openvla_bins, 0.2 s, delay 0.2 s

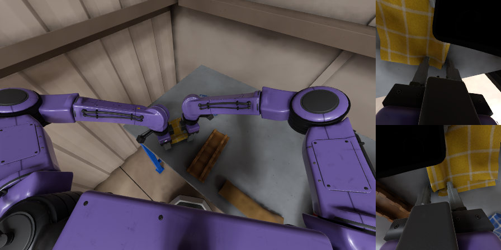R 1 49 670, -8 58 81, -39 -77 52, 40. L -104 85 645, 3 55 84, 39 76 -52, 41. Base. Head 9 56. Camera 601, 0 -56 -83

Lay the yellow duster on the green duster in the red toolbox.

128 128 129 128 128 128 109 128 129 129 128 128 128 112 128 128 128 128 128
